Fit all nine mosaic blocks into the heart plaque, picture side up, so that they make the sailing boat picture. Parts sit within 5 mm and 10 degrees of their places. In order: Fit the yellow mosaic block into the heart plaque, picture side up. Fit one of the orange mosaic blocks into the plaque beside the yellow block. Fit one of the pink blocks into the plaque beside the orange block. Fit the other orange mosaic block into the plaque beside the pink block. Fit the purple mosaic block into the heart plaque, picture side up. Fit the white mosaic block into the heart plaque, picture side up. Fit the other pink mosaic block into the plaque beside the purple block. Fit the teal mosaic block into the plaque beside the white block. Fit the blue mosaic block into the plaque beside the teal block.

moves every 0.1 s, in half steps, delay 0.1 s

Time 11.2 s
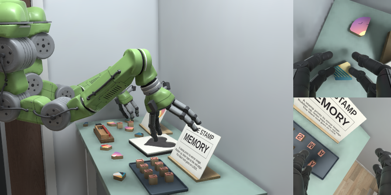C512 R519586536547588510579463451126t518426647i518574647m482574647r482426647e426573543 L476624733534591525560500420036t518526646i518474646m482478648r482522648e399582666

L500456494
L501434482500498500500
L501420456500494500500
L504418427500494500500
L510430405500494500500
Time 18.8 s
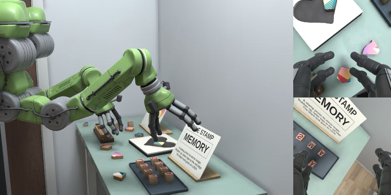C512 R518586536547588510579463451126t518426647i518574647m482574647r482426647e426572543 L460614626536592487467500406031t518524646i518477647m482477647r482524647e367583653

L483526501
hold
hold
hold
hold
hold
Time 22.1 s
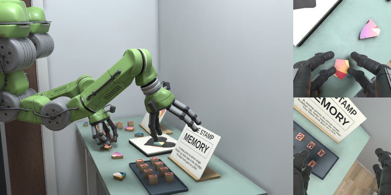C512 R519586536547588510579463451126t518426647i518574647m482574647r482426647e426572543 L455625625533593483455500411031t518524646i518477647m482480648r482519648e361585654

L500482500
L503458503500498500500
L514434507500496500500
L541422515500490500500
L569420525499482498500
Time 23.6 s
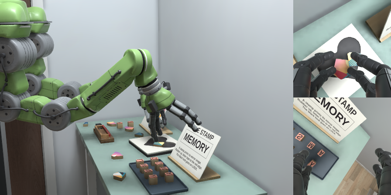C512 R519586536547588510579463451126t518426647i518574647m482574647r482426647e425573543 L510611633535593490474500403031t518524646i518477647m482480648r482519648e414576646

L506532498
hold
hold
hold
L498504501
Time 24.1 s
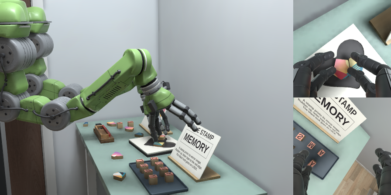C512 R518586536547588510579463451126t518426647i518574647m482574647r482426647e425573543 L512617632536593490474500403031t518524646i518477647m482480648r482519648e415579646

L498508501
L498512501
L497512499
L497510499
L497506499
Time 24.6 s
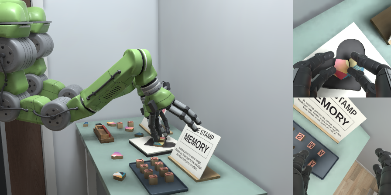C512 R519586536547588510579463451126t518426647i518574647m482574647r482426647e425573543 L512620632536593490474500403031t518524646i518477647m482480648r482519648e415580646

L497504499
L497504499
L499504498
hold
hold
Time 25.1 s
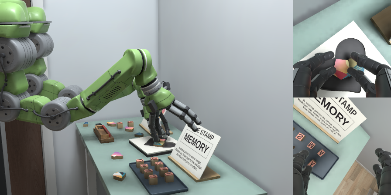C512 R519586536547588510579463451126t518426647i518574647m482574647r482426647e425573543 L512621631536593490474500403031t518524646i518477647m482480648r482519648e414581646

hold
Lm500497500r500503500
Lm500495500r500505500
Lm500494500r500506500
Lm500496500r500504500
Lm500500499r500500499
Lm500502499
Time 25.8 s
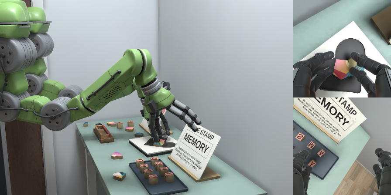C512 R519586536547588510579463451126t518426647i518574647m482574647r482426647e425573543 L512621631536593490474500403031t518524646i518477647m482477647r482523647e414581646

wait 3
L492466506t500501500i500499500m500499499r500502499
L485432515498498496500
L469408535499494492500r500502500
L451406555498492490500m500499500
L442414574498486490500
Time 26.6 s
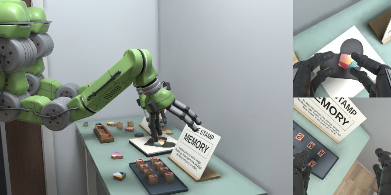C512 R519586536547588510579463451126t518426647i518574647m482574647r482426647e425573543 L508607636541591490476500403033t518525647i518476647m482476646r482524646e412578647

L440430590499480492500
Re502498499 L444452604498474496500e465504521
L448470615500470500500
L454486619501468502500
L458492622501466502500
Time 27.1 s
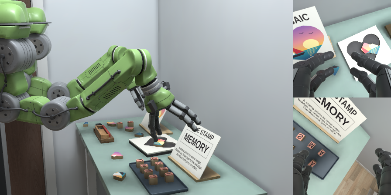C512 R519586536547588510579463451126t518426647i518574647m482574647r482426647e425572543 L492592666547588500501499400033t518525647i518476647m482476646r482525647e399578653

L464498626502466504500
L469502628502468504500
L479508630500472504500
L487512631500476504500
L498514631502480504500
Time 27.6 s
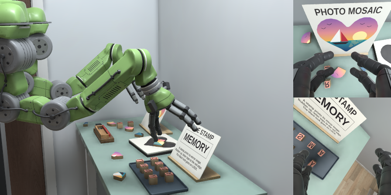C512 R518586536547588510579463451126t518426647i518574647m482574647r482426647e425572543 L486593696543590510525499403033t518525647i518476647m482476646r482525647e399577658

L506516628502484504500
L516520626502488504500
L525528622501492502500
L538542612499498503500
L548558595500504504500
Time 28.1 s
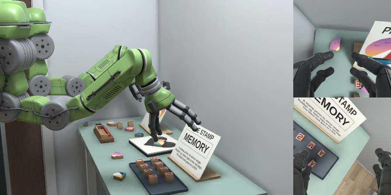C512 R519586536547588510579463451126t518426647i518574647m482574647r482426647e425572543 L490599729539591514535499406033t518525647i518476647m482476646r482525647e410573673

L558572556502510504500
L558578519501514502500
L544568501501514502500
L524550496
L509526496502504499500
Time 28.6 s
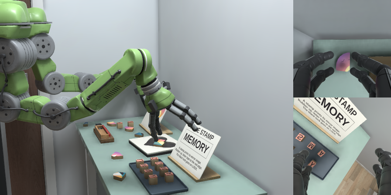C512 R519586536547588510579463451126t518426647i518574647m482574647r482426647e425572543 L503617740536593509526499403033t518525647i518476647m482476646r482525647e422572684

hold
hold
L499500498
L499502498e499492498
L499512498e498496496
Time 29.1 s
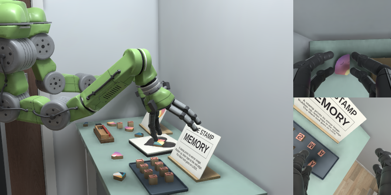C512 R518586536547588510579463451126t518426647i518574647m482574647r482426647e425572543 L504620739536593509525500403033t518525647i518476647m482476646r482525647e422573684

L499524498
L499528498500502500500
L499516498
L497508499
hold
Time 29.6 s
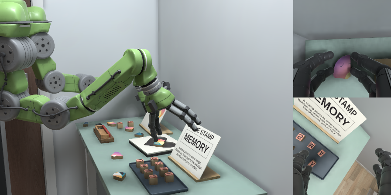C512 R519586536547588510579463451126t518426647i518574647m482574647r482426647e425572543 L504625739536593509524500403033t518525647i518476647m482476646r482525647e422573684

hold
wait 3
L498498496
L498496496
hold
hold
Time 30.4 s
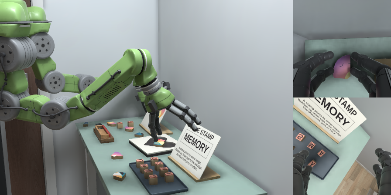C512 R519586536547588510579463451126t518426647i518574647m482574647r482426647e425572543 L504625739536593509524500403033t518525647i518476647m482476646r482525647e422573684

hold
Lm500508500r500491500
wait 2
Lm500506500r500494499
Lm500509498r500491498
Lm500513497r500488497
Lm500516495r500485495
Lm500518494r500482493
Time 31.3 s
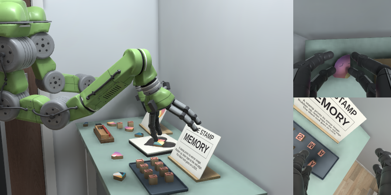C512 R519586536547588510579463451126t518426647i518574647m482574647r482426647e425572543 L504625739536593509524500403033t518525647i518476647m482480648r482520648e422573684

Lm500519493r500481493
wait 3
L499496498
L499490498
L496480500
L484458498501496497500
L468438496501492497500
L436430492501486497500
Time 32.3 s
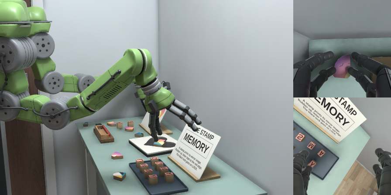C512 R519586536547588510579463451126t518426647i518574647m482574647r482426647e425572543 L502619739537592510526500403033t518525647i518476647m482480648r482520648e421573683

L408436487501480497500
L399444466501480497500
L409450443501484497500
L442460414499498498500
L480470389499510498500
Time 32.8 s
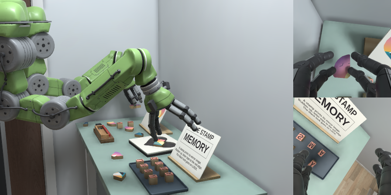C512 R518586536547588510579463451126t518426647i518574647m482574647r482426647e425572543 L480604730538591517539500408033t518525647i518476647m482480648r482520648e405576672

L507476378499518498500
L521482374499522498500
L530486375499526498500
L534486380499528498500
L539486380500528500500
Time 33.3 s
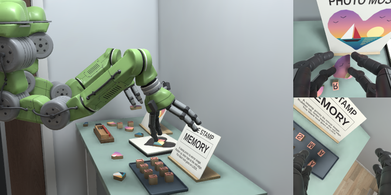C512 R519586536547588510579463451126t518426647i518574647m482574647r482426647e425572543 L485598694543590509520500402033t518525647i518476647m482480648r482520648e398578658

L543486380498528501500
L548486382498528501500
L552486385499528503500
L557486387499528507500
L562486390499528509500
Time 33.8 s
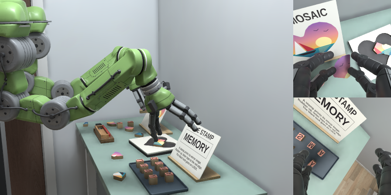C512 R519586536547588510579463451126t518426647i518574647m482574647r482426647e425572543 L497596666541591500497501400033t518525647i518476647m482480648r482520648e403576654

L566496392499526509500
L566510394499524509500
L566534403501520508500
L561554412500516506500
L552572428499512503500
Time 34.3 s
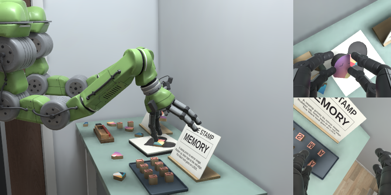C512 R519586536547588510579463451126t518426647i518574647m482574647r482426647e425572543 L516602637531595493475500403033t518525647i518476647m482480648r482520648e425570646

L540578444498508501500
L526570463499506498500
L514552481
L506528493
hold
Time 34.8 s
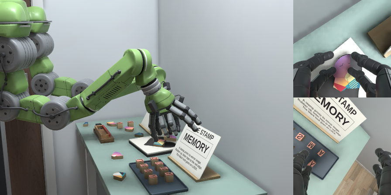C512 R519586536547588510579463451126t518426647i518574647m482574647r482426647e425572543 L523617628529595491471500404033t518525647i518476647m482480648r482520648e429573643

hold
hold
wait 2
L497500503
hold
hold
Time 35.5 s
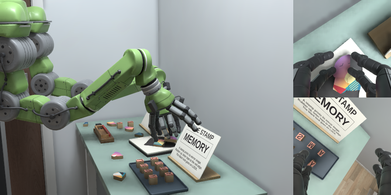C512 R519586536547588510579463451126t518426647i518574647m482574647r482426647e425572543 L523618628530595491471500404033t518525647i518476647m482480648r482520648e429574643

hold
L498502501
L498506501
L497510499
L497512499
L494510500
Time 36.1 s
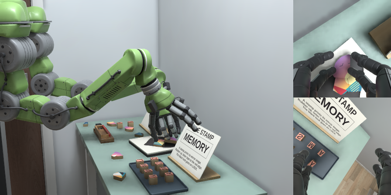C512 R519586536547588510579463451126t518426647i518574647m482574647r482426647e425572543 L523619628530595491471500404033t518525647i518476647m482480648r482520648e429575643

L492504501
L494502500
L496504500
L498508501
L498506501
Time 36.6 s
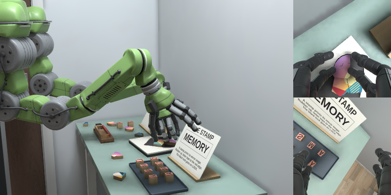C512 R519586536547588510579463451126t518426647i518574647m482574647r482426647e425572543 L522621628530595491471500404033t518525647i518476647m482480648r482520648e428576643

L498502501
hold
hold
Lm500494500r500506500
Lm500491500r500509500
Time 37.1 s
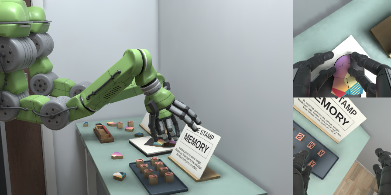C512 R519586536547588510579463451126t518426647i518574647m482574647r482426647e425572543 L522622628530595491471500404033t518525647i518476647m482480648r482520648e428576643

Lm500488500r500512500
Lm500494500r500506500
Lm500501499r500499499
Lm500505499r500496499
Lm500504499r500496499
